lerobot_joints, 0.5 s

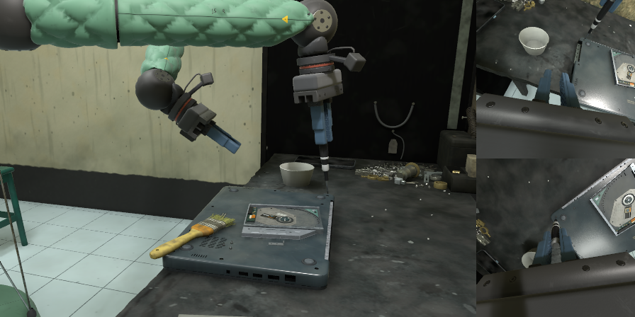R joints 88 5 -87 35 83 -82 -129, 1107 -39 142, 15 1 -99, -36 -93 -6, 14. L joints 104 21 -124 101 36 -67 -67, 911 22 99, 81 11 -57, 14 -99 0, 16. Torso joints 541. Camera 1162 -847 292, -26 94 -24, 96 27 0
{"right_j1.pos": 88.3, "right_j2.pos": 5.4, "right_j3.pos": -87.0, "right_j4.pos": 35.2, "right_j5.pos": 82.8, "right_j6.pos": -81.9, "right_j7.pos": -128.8, "right_grip.pos": 13, "left_j1.pos": 103.8, "left_j2.pos": 20.5, "left_j3.pos": -124.3, "left_j4.pos": 100.9, "left_j5.pos": 36.0, "left_j6.pos": -67.3, "left_j7.pos": -67.2, "left_grip.pos": 15, "t1.pos": 541.1}

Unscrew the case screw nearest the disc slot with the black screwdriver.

{"right_j1.pos": 88.6, "right_j2.pos": 4.4, "right_j3.pos": -87.6, "right_j4.pos": 33.2, "right_j5.pos": 83.6, "right_j6.pos": -83.2, "right_j7.pos": -64.9, "right_grip.pos": 0, "left_j1.pos": 103.9, "left_j2.pos": 20.6, "left_j3.pos": -124.2, "left_j4.pos": 101.0, "left_j5.pos": 36.2, "left_j6.pos": -67.3, "left_j7.pos": -67.3, "left_grip.pos": 15, "t1.pos": 538.7}
